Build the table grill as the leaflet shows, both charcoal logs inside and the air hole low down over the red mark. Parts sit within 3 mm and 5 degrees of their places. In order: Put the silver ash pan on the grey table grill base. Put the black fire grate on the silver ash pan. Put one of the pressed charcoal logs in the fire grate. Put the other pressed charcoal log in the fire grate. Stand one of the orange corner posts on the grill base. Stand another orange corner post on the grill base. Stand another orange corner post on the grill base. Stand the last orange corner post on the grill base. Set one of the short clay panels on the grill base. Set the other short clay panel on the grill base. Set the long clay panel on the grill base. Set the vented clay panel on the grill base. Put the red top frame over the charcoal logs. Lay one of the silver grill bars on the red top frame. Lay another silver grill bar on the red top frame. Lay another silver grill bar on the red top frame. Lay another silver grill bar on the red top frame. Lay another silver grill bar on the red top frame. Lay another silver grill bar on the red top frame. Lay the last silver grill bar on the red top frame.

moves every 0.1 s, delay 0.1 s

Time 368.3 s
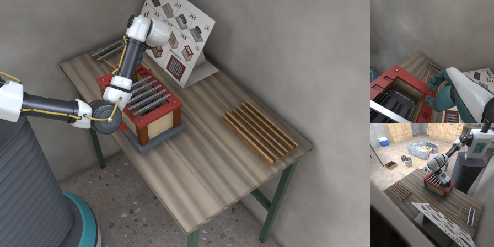C549 R453720520488599506437488577019t515530624i524564626m507564625r490540566l478539559e437711442

R489490553515502493500
R490492553514503494500
R489495553513504494500
R487499554511504494500
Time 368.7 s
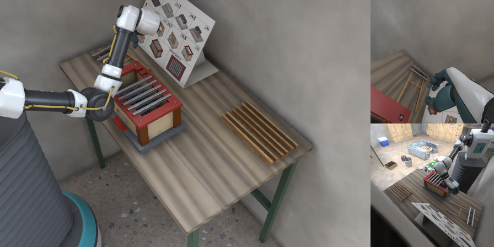C549 R449716544498596527438477575019t515529624i524564626m507564625r490540566l478539559e428714457

R485504553508504495500
R482509552506503495500
R478515549503502495500
R474521544500501495500
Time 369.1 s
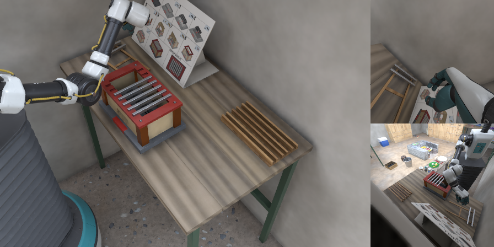C549 R442719567506593537440474575019t515529624i524564626m507564625r490540566l478539559e415713473

R470526540498500494500
R466531535495498494500
R464534528493497494500
R462537522492496494500
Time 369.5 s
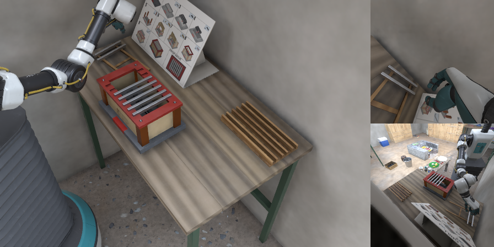C549 R430731583512594533437482575019t515529624i524564626m507564625r490540566l478539559e401708485

R464537515492495495500
R466534508492495496500
R473529502493496497500
R481523500495497498500
